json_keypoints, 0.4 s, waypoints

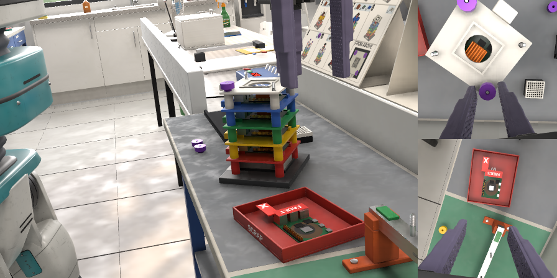R 601 -265 249, 0 0 -100, 91 42 0, 64. L 600 68 194, 0 0 -100, -39 92 0, 34. Base. Camera 510 -901 379, -7 95 -30, 99 4 -11
{"right": {"points": [600.6, -265.4, 368.6, 562.8, -282.7, 248.5, 638.9, -247.6, 248.7]}, "left": {"points": [600.0, 68.1, 314.2, 589.6, 92.5, 194.1, 610.2, 43.1, 194.2]}, "base": [0.0, 0.0, 0.000]}

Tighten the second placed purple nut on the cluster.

{"right": {"points": [600.7, -265.3, 368.5, 562.9, -282.7, 248.5, 638.9, -247.5, 248.6]}, "left": {"points": [599.6, 67.2, 313.8, 573.3, 73.0, 193.8, 625.5, 61.2, 193.7]}}
